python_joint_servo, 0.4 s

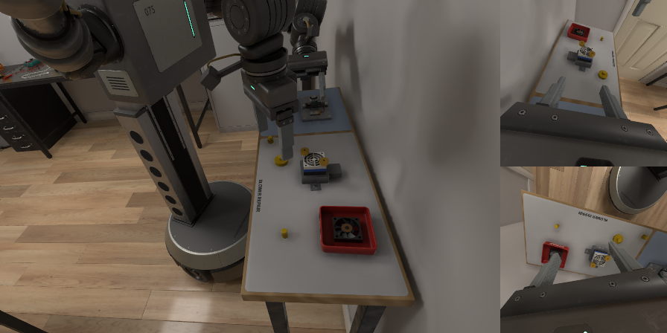R joints 123 31 -120 104 -73 24 111, 524 -261 178, 0 0 -100, -74 67 0, 90. L joints 58 34 -58 119 -53 -18 -98, 508 15 116, 29 -79 -53, -94 -35 0, 64. Torso joints 693. Base. Camera 693 -612 461, -41 63 -66, 89 43 -15
right.servo_j([2.146, 0.549, -2.089, 1.810, -1.266, 0.425, 1.934])
right.gripper.move(0.090)
left.servo_j([1.020, 0.592, -1.008, 2.080, -0.929, -0.318, -1.709])
left.gripper.move(0.064)
torso.move(0.693)
base.move(0.000, 0.000, 0.000)

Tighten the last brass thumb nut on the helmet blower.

finish()
